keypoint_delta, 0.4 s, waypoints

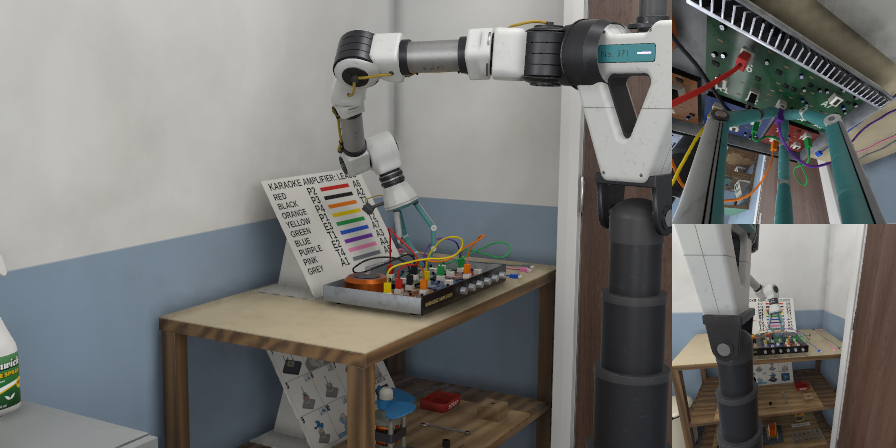R 213 446 2373, 36 93 -6, 56 -17 81, 3, tips 0 -15 197, 3 1 198, -4 2 198. Base. Camera 1345, 0 15 99, 100 0 0

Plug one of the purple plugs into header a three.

R492504504495501465537485525t500526490i467482480m534480480 B500500500
